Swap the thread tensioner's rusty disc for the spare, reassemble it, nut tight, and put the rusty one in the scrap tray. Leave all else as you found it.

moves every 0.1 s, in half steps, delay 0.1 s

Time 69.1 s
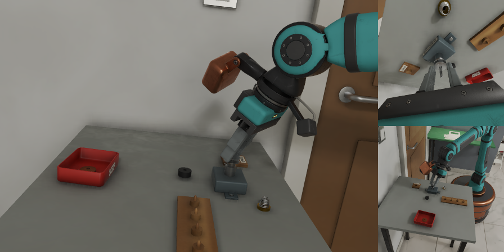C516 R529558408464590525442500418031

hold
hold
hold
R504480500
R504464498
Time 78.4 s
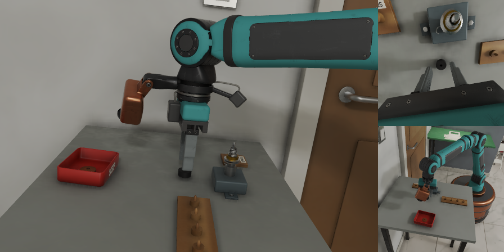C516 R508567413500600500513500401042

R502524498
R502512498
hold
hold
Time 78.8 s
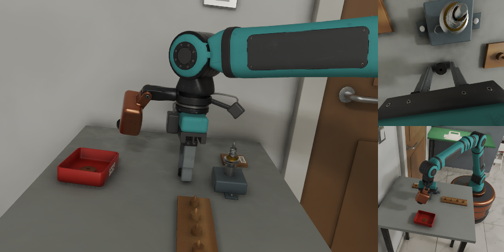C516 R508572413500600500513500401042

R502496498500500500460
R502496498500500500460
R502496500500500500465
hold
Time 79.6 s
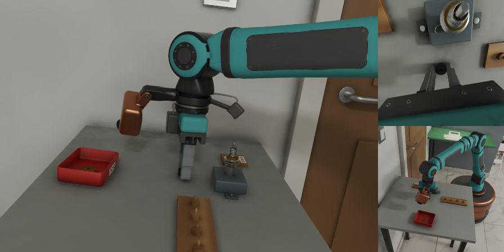C516 R508572413500600500515500401026

R520426493500458500500
R536408489500458500500
R553400486500456500500
R567404483500458500500
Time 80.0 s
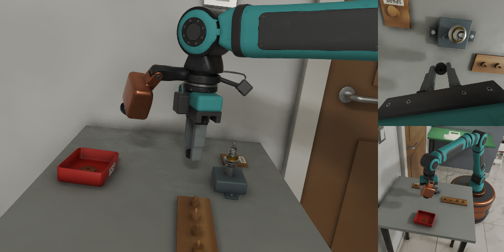C516 R512559412500600500537500407026

R571418481498458500500
R571438481498458500500
R561468482500456500500
R549494486500456500500
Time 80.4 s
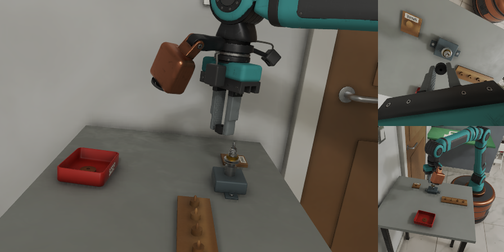C516 R526545408499600500564500423026

R530514491500456500500
R516520495500460498500
R506516498500474500500
R504506498500488500500
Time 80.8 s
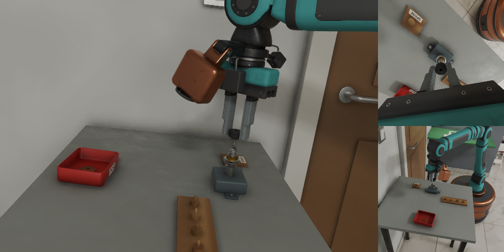C516 R530549407500600500581500442026

hold
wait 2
R500498498
R502500500
R502502500
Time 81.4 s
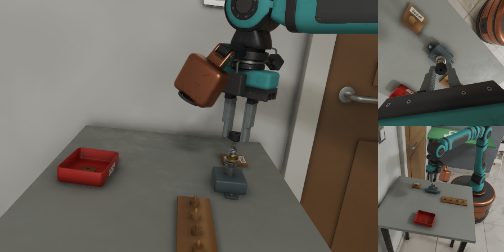C516 R530549407500600500582500443026

R502504500
R502506498
R502508498
R502508498
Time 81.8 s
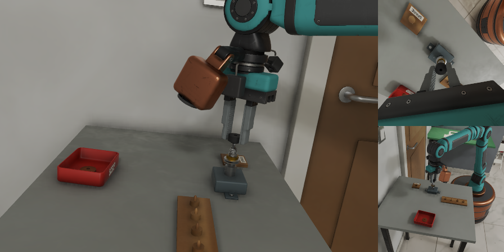C516 R530550407500600500582500443026

R502506498
hold
hold
R502498498500544500500
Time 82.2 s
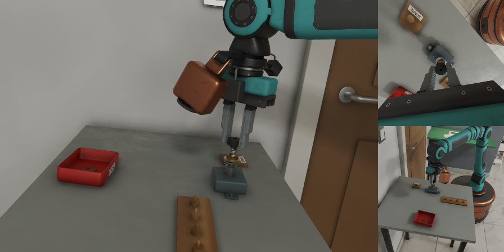C516 R530552407500600500582500443026

R502498498500590500500
R502498498500622500500
R502498498500628500500
R502498498502628500500
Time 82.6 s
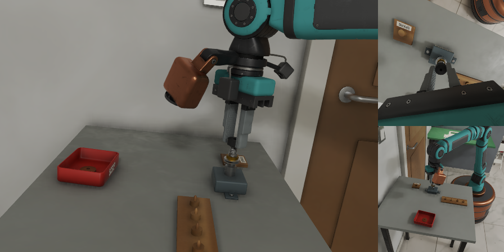C516 R530552407500600500549500413026

R502498498502628500500
R502498498502626500500
R502498498502628500500
R502498498502628500500
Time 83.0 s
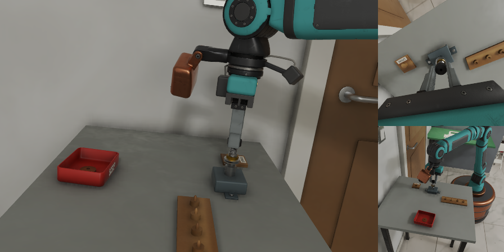C516 R530552407500600500470500405026

R502498498502628500500
R502498498502626500500
R502498498500626498500
R502498498500628498500
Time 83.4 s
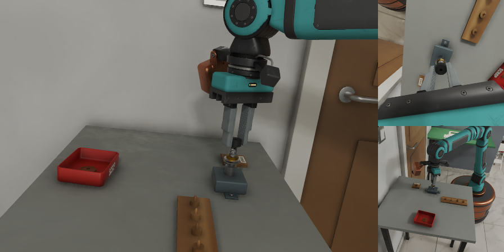C516 R530552407500600500406500466026

R502498498500628498500
R502498498502628498500
R502498498500628498500
R502498498500628500500
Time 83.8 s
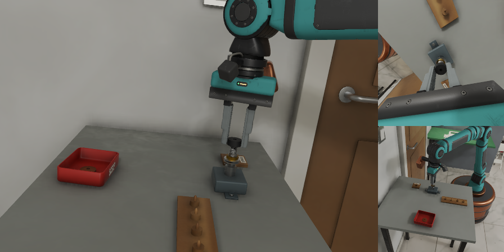C516 R530552407500600500411500545026

R502498498500628500500
R502498498500626500500
R502498498500626500500
R502498498500628500500
